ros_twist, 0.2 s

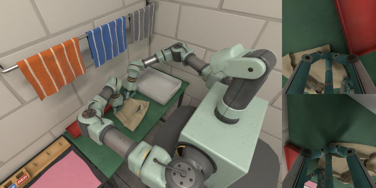R 588 -129 848, 11 25 -96, -99 4 -10, 0, tips 0 -7 142, 8 1 143, -8 4 142. L 568 -1 853, 9 1 -100, 99 12 9, 1, tips 0 8 143, 8 -4 143, -7 -4 143. Base. Camera 49 362 1625, 45 -53 -72, -78 -62 -3

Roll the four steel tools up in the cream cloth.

right_twist: {linear: {x: 0.018, y: -0.003, z: 0.006}, angular: {x: -0.08, y: -0.06, z: 0.03}}
right_gripper: {position: 0.027}
right_thumb: {thumb_x: 0.000, thumb_y: 0.000, thumb_z: 0.000}
right_index: {index_x: 0.000, index_y: 0.000, index_z: 0.000}
right_middle: {middle_x: 0.000, middle_y: 0.000, middle_z: 0.000}
left_twist: {linear: {x: 0.022, y: 0.002, z: 0.001}, angular: {x: 0.00, y: -0.05, z: -0.02}}
left_gripper: {position: 0.027}
left_thumb: {thumb_x: 0.000, thumb_y: 0.000, thumb_z: 0.000}
left_index: {index_x: 0.000, index_y: 0.000, index_z: 0.000}
left_middle: {middle_x: 0.000, middle_y: 0.000, middle_z: 0.000}
cmd_vel: {linear: {x: 0.000, y: 0.000}, angular: {z: 0.00}}
